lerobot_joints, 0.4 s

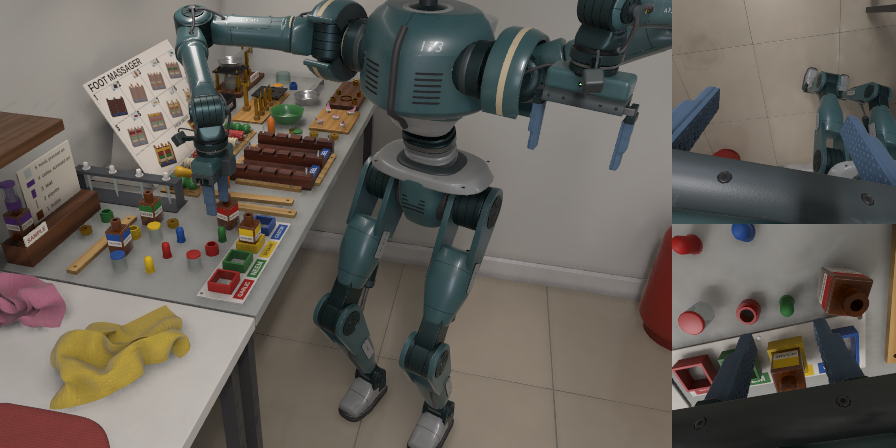R joints 99 61 -115 115 -93 73 -57, 404 -275 101, 0 0 -100, -94 -35 0, 52. L joints 16 119 5 114 125 -98 24, 305 396 373, 0 0 -100, 0 -100 0, 110. Torso joints 405. Base. Camera 1174 568 753, -70 -48 -53, -57 82 1
{"right_j1.pos": 99.4, "right_j2.pos": 61.0, "right_j3.pos": -115.3, "right_j4.pos": 114.5, "right_j5.pos": -93.1, "right_j6.pos": 72.6, "right_j7.pos": -57.5, "right_grip.pos": 47, "left_j1.pos": 16.3, "left_j2.pos": 118.6, "left_j3.pos": 4.9, "left_j4.pos": 114.3, "left_j5.pos": 124.6, "left_j6.pos": -97.5, "left_j7.pos": 23.8, "left_grip.pos": 100, "t1.pos": 405.3, "forward.pos": 0.0, "left.pos": 0.0, "turn_left.pos": 0.0}

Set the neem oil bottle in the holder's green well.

{"right_j1.pos": 100.7, "right_j2.pos": 70.4, "right_j3.pos": -116.5, "right_j4.pos": 103.7, "right_j5.pos": -90.6, "right_j6.pos": 73.2, "right_j7.pos": -77.9, "right_grip.pos": 47, "left_j1.pos": 16.3, "left_j2.pos": 118.6, "left_j3.pos": 4.9, "left_j4.pos": 114.4, "left_j5.pos": 124.5, "left_j6.pos": -97.5, "left_j7.pos": 23.8, "left_grip.pos": 100, "t1.pos": 406.1, "forward.pos": -0.1, "left.pos": 0.0, "turn_left.pos": 0.0}
